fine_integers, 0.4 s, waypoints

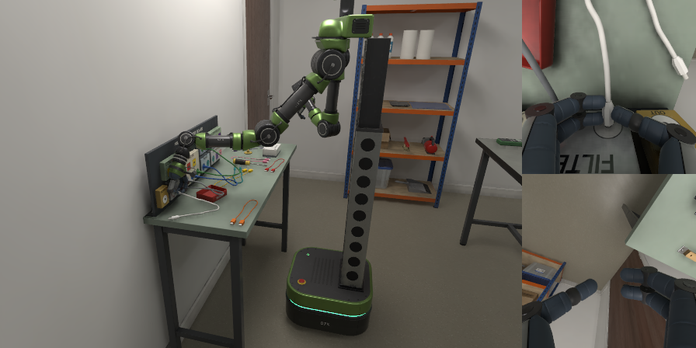R 252 -520 1053, 10 -28 -95, 85 52 -7, 27, tips 0 -22 130, 12 22 130, -12 21 131. L 662 506 914, 10 0 -100, 11 99 1, 5, tips 0 10 126, 12 -12 129, -12 -12 130. Base. Camera -31 1692 1544, 24 -90 -37, -97 -26 0
25197,-51997,105293,14071,25373,-2991,2657,0,-2235,12970,1151,2151,13031,-1152,2112,13056,66161,50621,91443,1608,30410,39,523,0,1049,12582,1151,-1187,12925,-1152,-1182,13014,0,0,0

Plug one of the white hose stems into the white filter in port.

25235,-51983,105287,14074,25382,-2998,2648,0,-2229,12976,1151,2214,13072,-1152,2176,13092,68003,50617,92110,1576,29881,166,0,0,-642,11328,1151,502,11922,-1152,634,11904,-10,0,6
